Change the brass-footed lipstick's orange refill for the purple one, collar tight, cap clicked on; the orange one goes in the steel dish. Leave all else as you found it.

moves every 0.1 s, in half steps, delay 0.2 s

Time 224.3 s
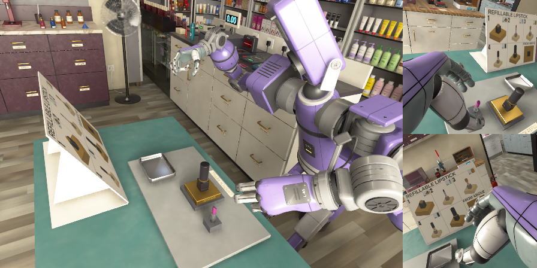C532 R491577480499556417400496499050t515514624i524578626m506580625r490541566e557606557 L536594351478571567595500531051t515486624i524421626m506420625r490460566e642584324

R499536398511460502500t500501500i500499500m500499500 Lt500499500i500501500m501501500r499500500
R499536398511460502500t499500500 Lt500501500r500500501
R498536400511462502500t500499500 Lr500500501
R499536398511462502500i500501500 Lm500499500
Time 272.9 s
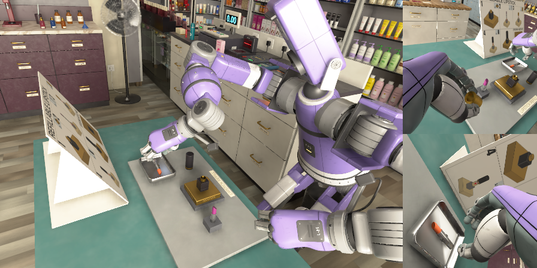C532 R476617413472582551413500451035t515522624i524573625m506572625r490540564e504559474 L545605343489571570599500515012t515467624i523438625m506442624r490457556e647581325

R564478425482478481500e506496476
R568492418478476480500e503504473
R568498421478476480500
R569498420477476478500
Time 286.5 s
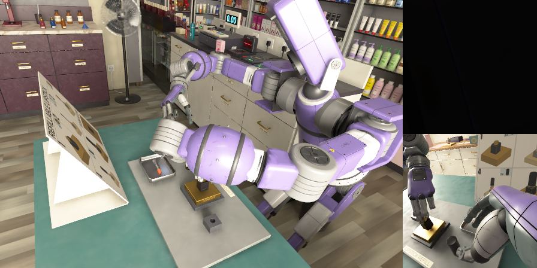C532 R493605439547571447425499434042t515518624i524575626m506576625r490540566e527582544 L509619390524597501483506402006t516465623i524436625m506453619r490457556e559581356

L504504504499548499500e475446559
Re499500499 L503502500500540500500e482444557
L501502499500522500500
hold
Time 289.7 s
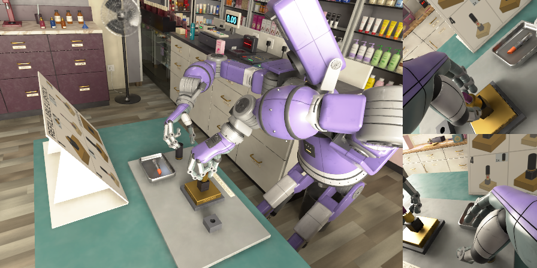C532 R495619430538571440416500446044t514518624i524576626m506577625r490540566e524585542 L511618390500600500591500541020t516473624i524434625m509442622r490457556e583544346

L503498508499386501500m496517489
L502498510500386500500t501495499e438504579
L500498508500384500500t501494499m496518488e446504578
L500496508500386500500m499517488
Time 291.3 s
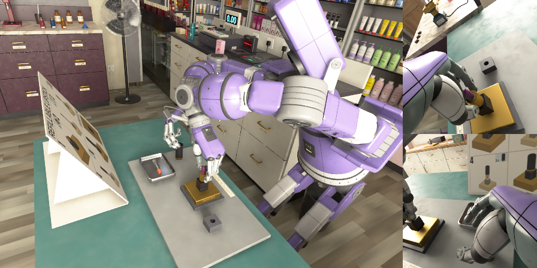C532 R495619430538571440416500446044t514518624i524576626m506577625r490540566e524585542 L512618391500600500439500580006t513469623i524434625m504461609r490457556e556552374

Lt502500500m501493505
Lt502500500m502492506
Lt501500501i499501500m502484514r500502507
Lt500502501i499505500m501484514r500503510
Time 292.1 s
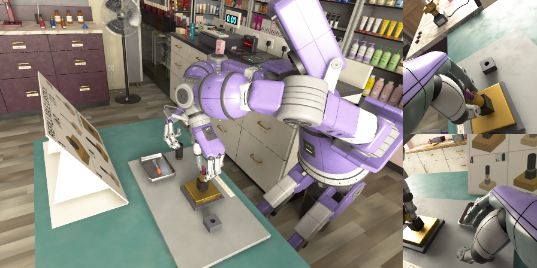C532 R495619430538571440416500446044t514518624i524576626m506577625r490540566e524585542 L512618391500600500439500580015t515470624i524437626m506445624r490460565e557552374

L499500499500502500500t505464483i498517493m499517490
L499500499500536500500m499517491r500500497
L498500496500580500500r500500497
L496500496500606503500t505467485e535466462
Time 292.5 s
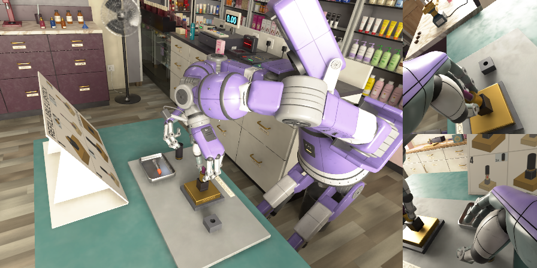C532 R495619430538571440416500446044t514518624i524576626m506577625r490540566e524585542 L512618391501600500442500581010t514466623i524438625m505443624r490460563e556552374

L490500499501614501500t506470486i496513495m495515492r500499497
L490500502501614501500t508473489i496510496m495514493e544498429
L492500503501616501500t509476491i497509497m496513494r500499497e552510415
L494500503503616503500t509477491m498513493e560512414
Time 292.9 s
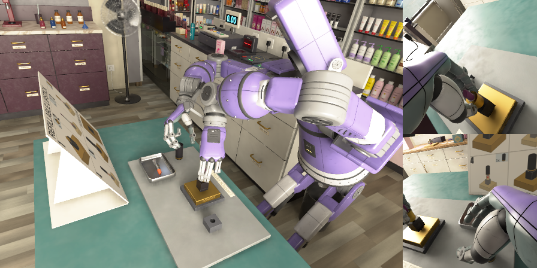C532 R495619430538571440416500446044t514518624i524576626m506577625r490540566e524585542 L512618390501600499512500599010t511466623i524439624m508442625r490459559e563546367

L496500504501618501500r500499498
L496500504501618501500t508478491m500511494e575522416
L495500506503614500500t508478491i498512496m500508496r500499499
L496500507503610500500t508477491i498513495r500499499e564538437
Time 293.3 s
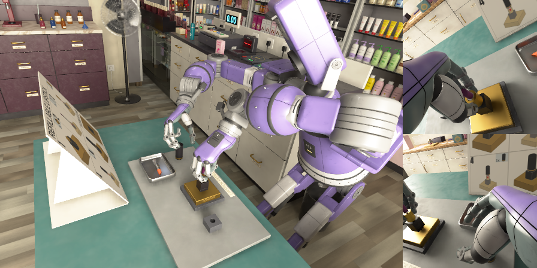C532 R495618430538571440416500446044t514518624i524576626m506577625r490540566e524585542 L512618390501600499576500565009t513465623i523437625m505446623r490458557e575549349

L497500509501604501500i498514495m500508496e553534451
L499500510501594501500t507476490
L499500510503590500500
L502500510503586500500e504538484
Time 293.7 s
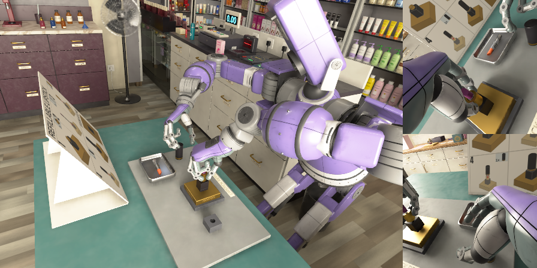C532 R495619430538571440416500446044t514518624i524576626m506577625r490540566e524585542 L511618389501600499599499486008t514465623i523437625m505447623r490457555e588555336

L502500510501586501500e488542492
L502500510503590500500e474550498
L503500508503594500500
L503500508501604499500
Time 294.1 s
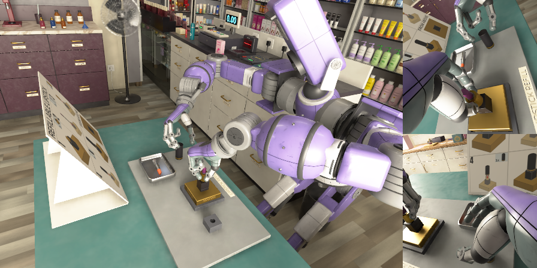C532 R495619430538571440416500446044t514518624i524576626m506577625r490540566e524585542 L511618390500600499572499431008t514465623i523437625m505447623r490457555e590563332

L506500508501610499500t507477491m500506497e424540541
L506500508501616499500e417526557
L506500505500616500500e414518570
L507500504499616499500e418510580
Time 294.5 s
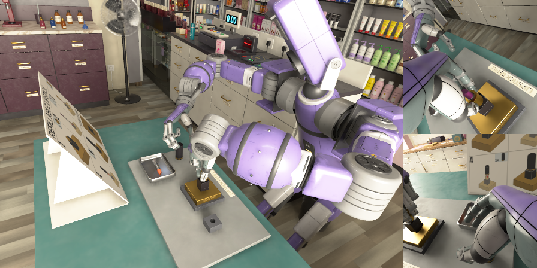C532 R495619430538571440416500446044t514518624i524576626m506577625r490540566e524585542 L510618390500600500516500401008t514465623i523437625m505447623r490457555e578574337

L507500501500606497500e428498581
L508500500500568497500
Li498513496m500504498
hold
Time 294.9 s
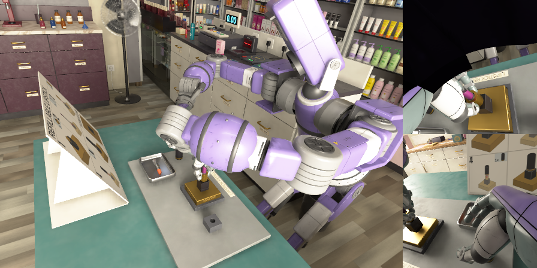C532 R495619430538571440416500446044t514518624i524576626m506577625r490540566e524585542 L510618391500600501435501424008t515466624i523437625m505448622r490457555e561576353

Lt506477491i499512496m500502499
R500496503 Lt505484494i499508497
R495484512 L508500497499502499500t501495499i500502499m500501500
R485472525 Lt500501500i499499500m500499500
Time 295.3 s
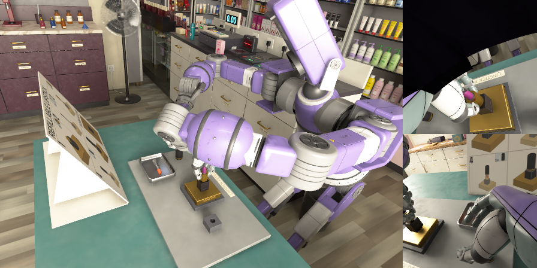C532 R495619430538571440416500446044t514518624i524576626m506577625r490540566e524585542 L510618391500600501432500427008t514466624i523438625m505448622r490457555e560575355

R473472541 Lt501501500i500498500
R466484548 L504500496t501501500i500497501m500498500
R472522536 Lt502501500i500497500m500497500
R482552519 L504500496499488499500t502502500i500497500m500495500
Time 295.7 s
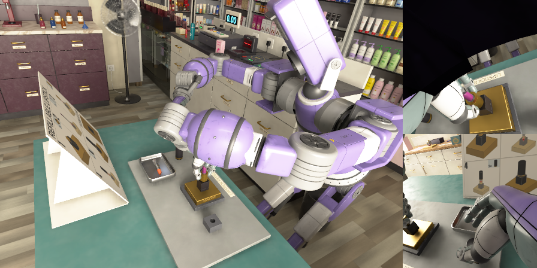C532 R491614436538571440416500446044t514518624i524576626m506577625r490540566e527584545 L511618391500600500431500428013t513470624i523436625m505447623r490457555e560575355

R500556497 L503500494500448500500t502502500i500499500
R512544481 L503500494500408500500t502502499i500501500m500497500
R517534472 L503498494500388500500t501501499i500502500e578494419
R513526477 L500498497500384500500t500500499i500502500
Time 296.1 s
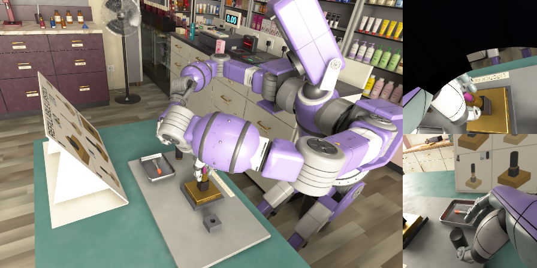C532 R488623439538570440416500446044t514518624i524576626m506577625r490540566e529585546 L511619391500600500450500413019t515472624i523433625m505442623r490457555e562576351

R508514488 L500498497501384501500t499499500e588474434
L501498499501388501500m500502499
L501496499503396503500m500502499e570448469
L500498500503402503500m500503499e555430488
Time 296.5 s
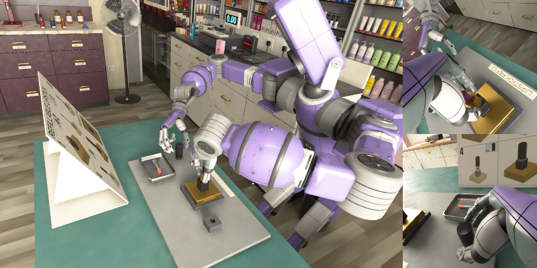C532 R490627435538571440416500446044t514518624i524576626m506577625r490540566e526586544 L511618390500600499529499404019t515472623i523436625m505440623r490457555e579573336

L501498499501408501500
L501498499501414501500m500503499
L503498500501416501500e506452517
L501498501500414500500e486494509
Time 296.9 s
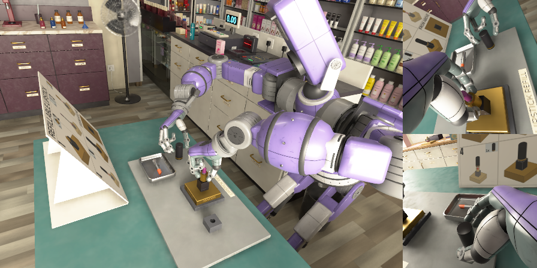C532 R490627435538571440416500446044t514518624i524576626m506577625r490540566e526587544 L511618390501600499584499445018t514472623i523436625m505441623r490457555e590560333

L500500500500408500500m501504499
L500500500499400501500
L500498500499392501500m500505498
L499498501499386501500
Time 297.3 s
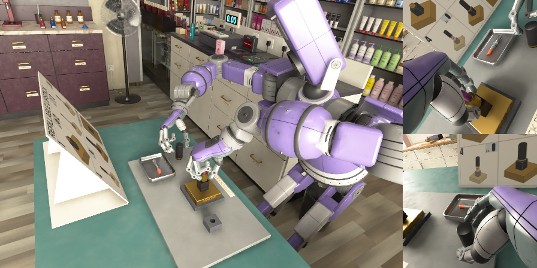C532 R490627435538571440416500446044t514518624i524576626m506577625r490540566e526587544 L511618390501600501600499505018t514472623i523436625m505441623r490457555e588555336

L499498501499384501500m500505498e422476581
L500498503497382500500
L500498503497384500500e430496585
L500500503497384500500
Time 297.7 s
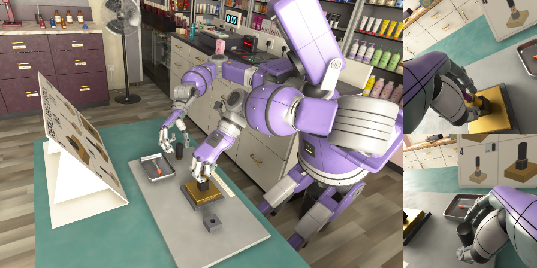C532 R490627435538571440416500446044t514518624i524576626m506577625r490540566e526587544 L511618390500600501565499576018t514472623i523436625m505443623r490457555e574550349

R500500500 L500500503499382499500e448504577
L500498503499384499500m499504498
L500498503497386500500e463512561
L499500501500406500500t501499500e475506548
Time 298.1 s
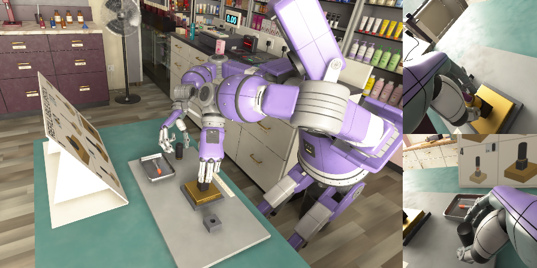C532 R490627435538571440416500446044t514518624i524576626m506577625r490540566e526587544 L512618390500600501498499600018t514472624i523436625m505443623r490457555e562550365

L497498503500448500500m500504498
hold
hold
hold
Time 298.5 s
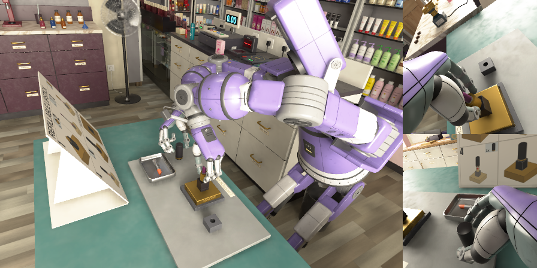C532 R491627435538571440416500446044t514518624i524576626m506577625r490540566e526587544 L512618390500600500439500579018t515472624i523436625m504442623r490457555e557552374

Rt501505500i500494500m500495500 Lt500497501i501504500m502496502r500503511
Rt501511500i500489500m500489500
Rt500512500i500487500m500488500 Lt500499500i500504500m502496502
Rt500511500i500493500m500489500 Lt500495499i499501500m500501500r500500502
Rt500503500i500495500m500495500 Lt501484495i499507498m500508497r500499498
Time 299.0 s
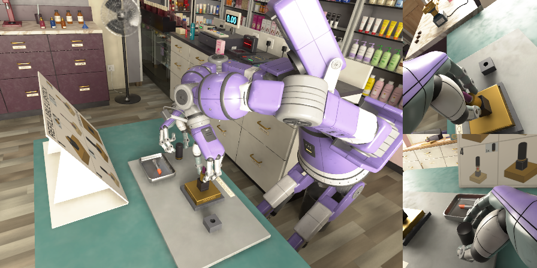C532 R491627435538571440416500446034t515522624i524570626m506572625r490540566e526587544 L511618391500600500439500579017t515471624i524438625m506439624r490460564e557552374

Rt501506498i499494498m500497498 L500500500500506500500t503473490i498512495m499512495r500500497
Rt502521492i498487495m500491495r500500498 L500500500500546500500t503471488i498514494m499513494r500500497
Rt504533486i497482493m499486493r500500497 L500500497500588500500t503471488i497514495m499514494r500500497
Ri497483494 L501500499500612500500t503469486i497515494m500514493r500500497
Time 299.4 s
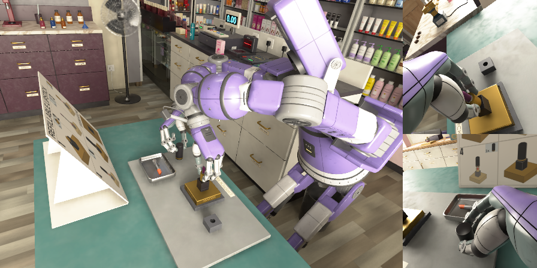C532 R490627435538571440416500446021t515528625i524564626m506563626r490540566e526587544 L511618391500600500440500580013t515468624i524440625m506440625r490459564e557552374

R500496500t504532486i497482493r500500497 L501500499500614500500t504466484i497516493m500516492r500500497
R499478499r500500497 L501500499500616500500t504465483i498517493r500499497e549496423
R500456497t504529488i497482493 L501500499501614501500t504466484i498516493m500515492r500499497
R504440496500498500500t504527489i497483494m501488494r500500497 L500500497501616501500t503469486i498515494m501514493r500499497
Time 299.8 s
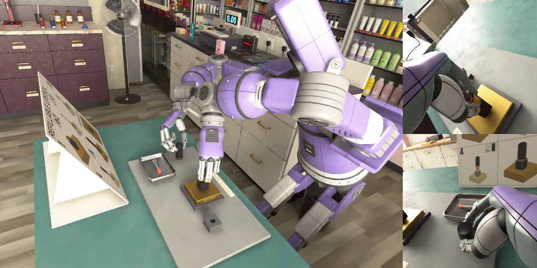C532 R490627436538571440416500446018t515530624i524563626m505563625r490540562e526587544 L511618391500600500508500600012t515467624i523440625m505441624r490460560e563547366

R508432494500496500500t503525490i497484494m501489495 L500500497500616500500t502471487i497513495r500499498e573512415
R514432491500492500500t503524491i498485495r500501497 L500500497500614500500t501472488i497512495m500513494
R518438489500488500500t503523492i498486495m499490496 L500500497501614499500t501473489i497512496m500512494r500499499e575532425
R519448488500488500500t503522492 L500500497503606500500t501474489
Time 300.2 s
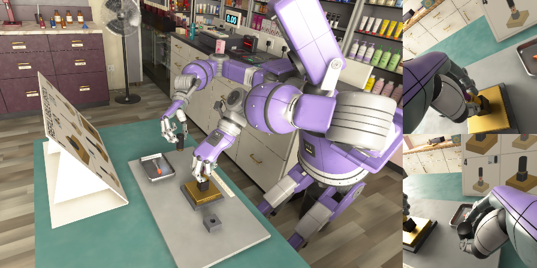C532 R491616435539571441416500445018t515530624i524563626m506563625r490540559e527585544 L512618391500600500579500561011t516467624i524441625m506440625r490458557e576549348

R515456490500490500500m499491496r500501499 L500500497503598500500t501475490i498512496
R510470493500492500500t503521492i497487495 L499500499501590501500t501476490e533536468
R504484496t503522492i497486495r500501499 L499500499501588501500t501477491i498512495m500512494
Rt504525491i497485495m500489496r500501499 L497500500503586500500t501478492i497511496m500511495e499562480
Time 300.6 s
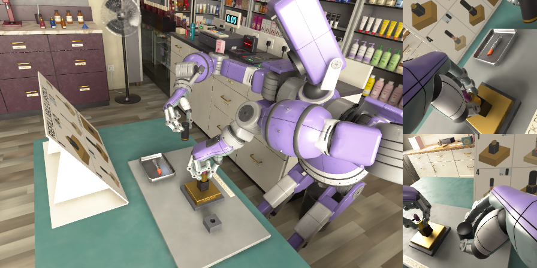C532 R495605433543571444421500439018t515530624i524563626m506563625r490541557e525583542 L512618391501600499599499489012t516467624i524440625m506440625r490457556e588556335

Rt504527489i498484494m500489495 L497500500501588499500e478596485
L499500499501596499500i497510496e459606500
Re501492501 L499502499501602499500e469560507
Rt503526490 L499502499501608499500e432542538
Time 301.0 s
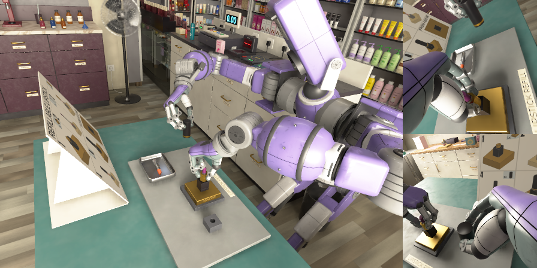C532 R496602432544571445422500438018t515530624i524563625m506563625r490543556e524583542 L512618391500600499573499432012t515468624i524440625m506440625r490457556e589569331

L497500500500614497500t501475490m499512494
L497502500500618497500i498513495e411516570
L499500501501592499500e433492561
L499500501501546499500t501474489m500513494
